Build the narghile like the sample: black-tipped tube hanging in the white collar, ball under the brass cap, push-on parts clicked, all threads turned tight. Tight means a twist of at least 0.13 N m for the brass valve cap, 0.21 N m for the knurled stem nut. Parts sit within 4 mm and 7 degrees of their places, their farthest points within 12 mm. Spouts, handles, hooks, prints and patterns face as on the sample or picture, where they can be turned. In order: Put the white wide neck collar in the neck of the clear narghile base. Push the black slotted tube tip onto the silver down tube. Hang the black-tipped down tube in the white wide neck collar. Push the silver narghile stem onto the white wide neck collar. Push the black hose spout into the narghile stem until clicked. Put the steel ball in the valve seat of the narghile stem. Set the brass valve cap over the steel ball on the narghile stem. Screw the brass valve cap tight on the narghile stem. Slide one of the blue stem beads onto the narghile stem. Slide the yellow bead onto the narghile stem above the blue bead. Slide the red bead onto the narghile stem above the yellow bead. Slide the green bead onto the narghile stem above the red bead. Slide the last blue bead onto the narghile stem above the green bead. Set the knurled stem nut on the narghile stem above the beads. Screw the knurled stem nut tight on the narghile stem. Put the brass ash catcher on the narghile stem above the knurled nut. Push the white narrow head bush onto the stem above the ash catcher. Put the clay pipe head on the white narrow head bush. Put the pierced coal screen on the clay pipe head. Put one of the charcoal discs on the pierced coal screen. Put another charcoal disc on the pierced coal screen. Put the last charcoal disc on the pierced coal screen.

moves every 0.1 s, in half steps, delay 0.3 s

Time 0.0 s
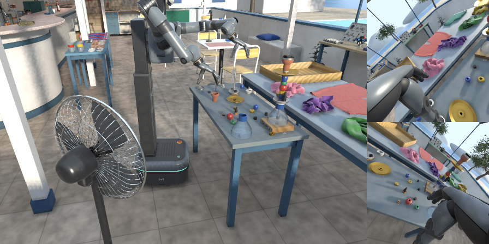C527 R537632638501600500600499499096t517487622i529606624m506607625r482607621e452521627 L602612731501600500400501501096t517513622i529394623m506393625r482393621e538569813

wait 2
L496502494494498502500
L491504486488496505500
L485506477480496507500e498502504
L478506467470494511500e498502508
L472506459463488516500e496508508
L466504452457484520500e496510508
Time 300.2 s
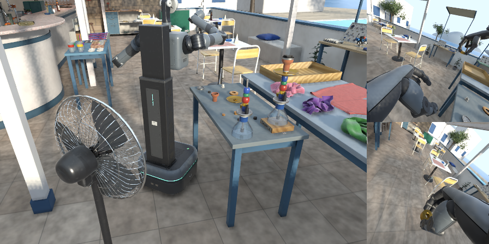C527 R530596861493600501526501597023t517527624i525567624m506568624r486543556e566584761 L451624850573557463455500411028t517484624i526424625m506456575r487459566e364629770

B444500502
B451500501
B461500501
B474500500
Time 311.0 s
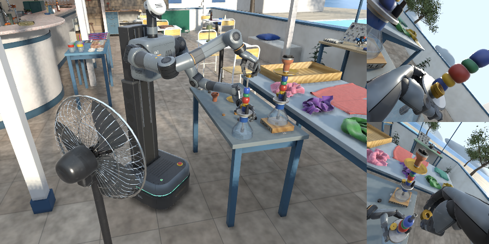C527 R587603588501600507600500490023t516528623i525567625m506568624r486543556e481588561 L587666596450509414414489549080t519500625i529394624m506412625r483403621e522651708

hold
R503504514500500498500
R503508530500500496500 Lt501459498i498529505
R503516528
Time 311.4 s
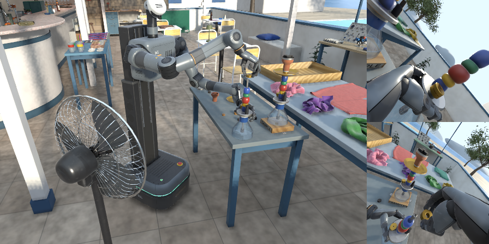C527 R587603587501600507600500490023t516528623i525567625m506568624r486543556e481588561 L587666595449509414414488550080t518500625i529394624m506412625r483403621e522651708

R503524516
R500530506
R500534500
R500542498
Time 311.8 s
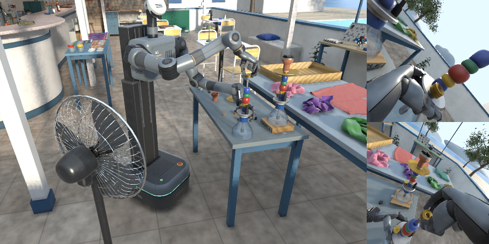C527 R588605593503600507600498490023t516528623i525567625m506568624r486543556e482590562 L587666595449509414414488550080t518499625i529395624m506412625r483403621e522651708

R502548498
R502544498
R502532500 Lt502459498
R502518498
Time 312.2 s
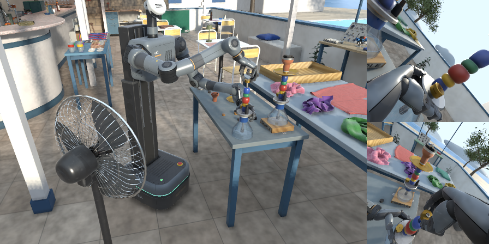C527 R587614593502600507599498490023t516527623i525567625m506568624r486543556e481594562 L587666595449509414414488550079t518499625i529395624m506412625r483403621e522651708

hold
hold
L500510498500500500500
hold
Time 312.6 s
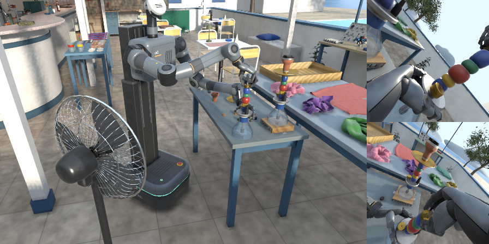C527 R587619593502600507600498490023t516527623i525566625m506568624r486543556e480598562 L586666595449509414414488550079t518499625i529395624m506412625r483403621e522651708

hold
R504500500500518500500
R504500500500536500500e506494506
R504500502500546500500t504520494m500492497
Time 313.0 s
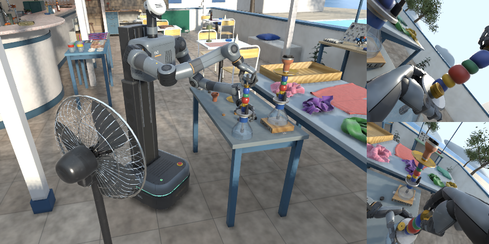C527 R587619593502600507599498490023t516527623i525566625m506567624r486543556e480598561 L586666595449509414414488550079t519499625i529395624m506412625r483403621e522651707

R504500502500550500500
R504500502500548500500 Lt503459498
R506500502500542500500t503515496i500494499m500493498
R504500502498526500500t501505499i500498499m500498499
